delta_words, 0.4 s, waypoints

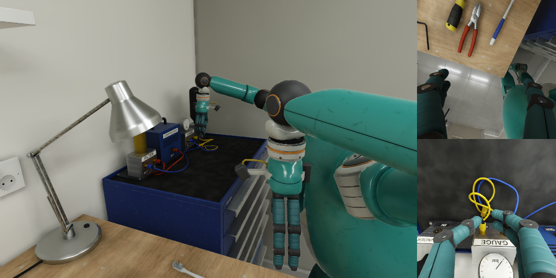R -35 331 1189, -4 100 2, -31 0 -95, 18, tips 0 -17 145, 12 17 146, -12 18 147. L 125 305 406, 0 100 0, 13 0 99, 126, tips 0 75 145, 12 -74 147, -12 -74 147. Base. Camera 418, -1 30 95, 100 2 0

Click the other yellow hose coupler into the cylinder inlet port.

R right 39 down 6 near 33 ccw 2 open 2t500499501i500501500m500501500 L right 0 B500500500
